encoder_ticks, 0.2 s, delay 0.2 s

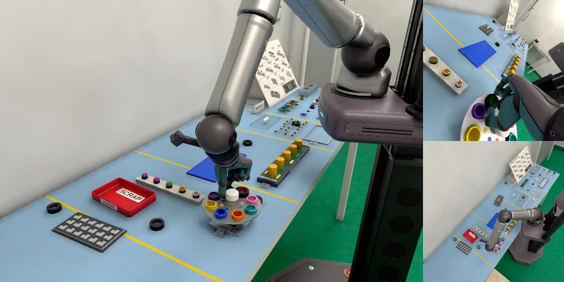R joints -37 59 15 90 147 -72 -9, 379 238 60, -1 -4 -100, -19 -98 4, 17, tips 16 24 108, 17 68 109, 6 45 63, -11 43 56, -22 42 51. Torso joints 756. Base. Camera 278 955 517, 18 -90 -41, -98 -19 0
1627,2715,2216,3074,3722,1225,1948,17,16,24,108,17,68,109,6,45,63,-11,43,56,-22,42,51,756,0,0,2048

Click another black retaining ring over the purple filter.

1627,2714,2217,3074,3723,1223,1947,29,15,16,107,16,78,108,6,44,69,-10,41,59,-22,41,55,756,0,0,2048
